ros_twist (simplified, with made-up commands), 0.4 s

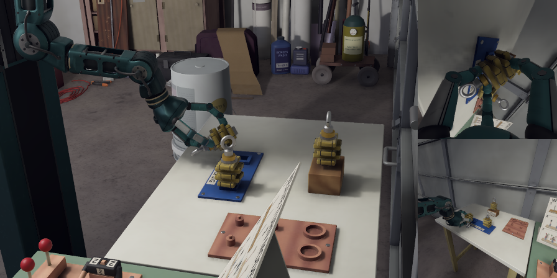R 415 122 59, 82 16 -55, 57 -13 81, 49, tips 0 -20 155, 46 27 152, -22 13 154. Base. Camera 1071 -977 647, -47 78 -42, 87 49 -5

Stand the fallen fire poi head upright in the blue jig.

twist: {linear: {x: 0.029, y: -0.001, z: 0.023}, angular: {x: -0.88, y: -0.30, z: 0.57}}
gripper: {position: 0.034}
thumb: {thumb_x: 0.000, thumb_y: -0.003, thumb_z: 0.003}
index: {index_x: 0.000, index_y: 0.000, index_z: 0.000}
middle: {middle_x: 0.003, middle_y: 0.000, middle_z: 0.000}
cmd_vel: {linear: {x: 0.000, y: 0.000}, angular: {z: 0.000}}
